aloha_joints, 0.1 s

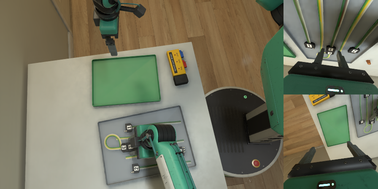R joints 111 30 -96 78 -73 98 -131, 664 -166 280, 0 0 -100, 0 100 0, 110. L joints 96 38 -112 112 57 -69 91, 617 162 36, 48 5 -87, -11 99 0, 43. Torso joints 529. Camera 561 259 926, 2 -32 -95, -100 0 -2
[1.684, 0.664, -1.952, 1.963, 0.991, -1.206, 1.583, 0.39, 1.933, 0.515, -1.672, 1.368, -1.280, 1.710, -2.285, 1.00, 0.529]

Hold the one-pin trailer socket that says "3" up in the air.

[1.665, 0.655, -1.969, 1.947, 0.967, -1.185, 1.594, 0.39, 1.934, 0.516, -1.672, 1.369, -1.279, 1.711, -2.284, 1.00, 0.528]
